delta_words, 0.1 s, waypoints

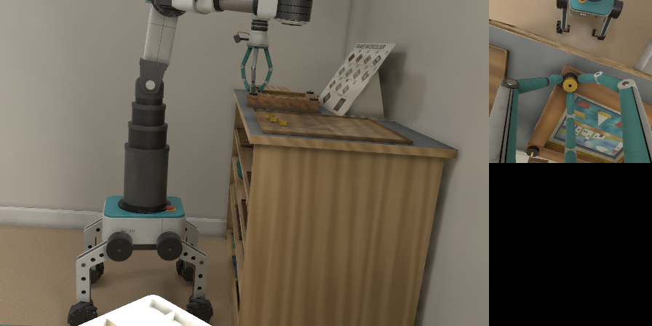R 47 149 1770, 0 100 0, 15 0 99, 30, tips 0 -22 199, 19 11 199, -18 10 200. Base. Camera 1016, 2 23 97, 100 -8 0

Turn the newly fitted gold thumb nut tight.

R right 1 near 1 tipaway 0 close 11t500505500i495498500m506496500 B500500500
